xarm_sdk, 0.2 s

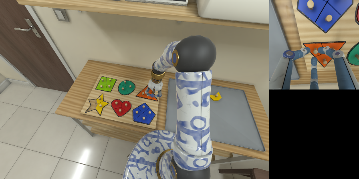R 473 129 832, -1 0 -100, 59 81 -1, 26, tips 0 -21 147, 18 10 146, -18 11 146. Base. Camera 11 165 1527, 56 11 -82, 20 -98 0
arm.set_servo_cartesian([473.2, 128.7, 831.6, -179.6, -0.4, 143.9])
arm.set_gripper_position(157)
arm.move_thumb(0.0, -21.2, 146.7)
arm.move_index(18.3, 10.0, 146.2)
arm.move_middle(-18.3, 10.9, 146.2)
base.move(0.0, 0.0, 0.0)

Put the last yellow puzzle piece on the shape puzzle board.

arm.set_servo_cartesian([487.4, 68.4, 832.4, -179.7, -0.4, 138.4])
arm.set_gripper_position(154)
arm.move_index(17.6, 9.7, 146.2)
arm.move_middle(-18.4, 11.0, 146.2)
